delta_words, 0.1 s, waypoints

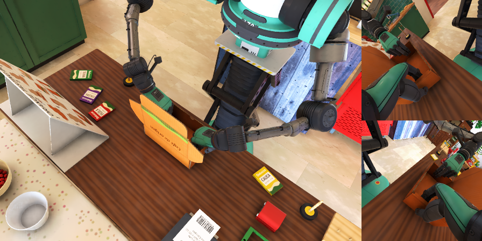R -16 825 639, -1 100 -1, 83 0 -56, 5, tips 17 33 125, 23 53 124, 5 52 122, -10 44 56, -22 42 50. L 135 826 503, -1 100 -1, 66 0 -75, 7, tips 17 -35 124, 23 -57 124, 6 -57 123, -10 -44 54, -22 -42 50. Base. Camera 1750, 5 80 60, 100 -6 0

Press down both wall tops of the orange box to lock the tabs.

R left 4 down 22 away 4 cw 1 tipright 1 close 5t500519494i499497499m500500500r500499500l501500500 L right 2 down 11 near 2 tipaway 1 ccw 1 tipright 1 close 7t499490497i500502499m500500500r500500501l501501501 B500500500
